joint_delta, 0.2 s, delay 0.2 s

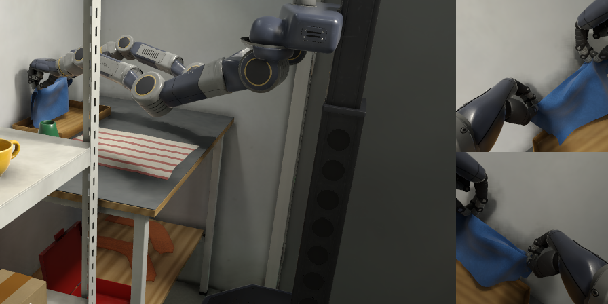R joints -14 66 44 42 -4 -38 -39, 823 -174 139, 50 8 -86, 85 12 51, 0, tips 16 44 122, 23 57 125, 6 55 123, -10 43 56, -22 42 51. L joints -6 71 -44 30 10 -30 34, 823 6 138, 50 -8 -86, -85 14 -51, 0, tips 18 -45 121, 23 -57 125, 6 -55 124, -10 -43 56, -22 -42 51. Torso joints 518. Base. Camera -117 1441 569, 20 -92 -34, -96 -25 10

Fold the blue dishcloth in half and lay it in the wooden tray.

R468437526573519472472500t501513494i498489496m500494497r500500500l500500500 L531433467593462456556501t500486494i498511496m499507496r500500500l501501500 B500500500
